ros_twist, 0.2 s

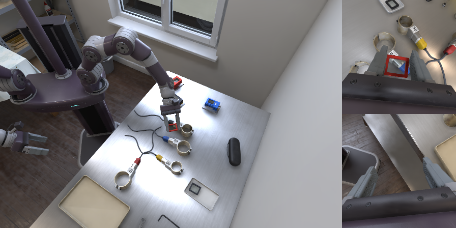R 353 -62 948, -3 68 -73, 87 38 32, 94. L 367 562 953, 75 2 -66, 4 -100 1, 47. Base. Camera 866 460 1798, -57 10 -82, 17 98 0

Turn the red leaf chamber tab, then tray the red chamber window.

right_twist: {linear: {x: -0.004, y: 0.002, z: 0.001}, angular: {x: 0.00, y: 0.00, z: 0.00}}
right_gripper: {position: 0.094}
left_twist: {linear: {x: -0.004, y: 0.002, z: 0.001}, angular: {x: 0.00, y: 0.00, z: 0.00}}
left_gripper: {position: 0.037}
cmd_vel: {linear: {x: 0.022, y: 0.014}, angular: {z: -0.22}}
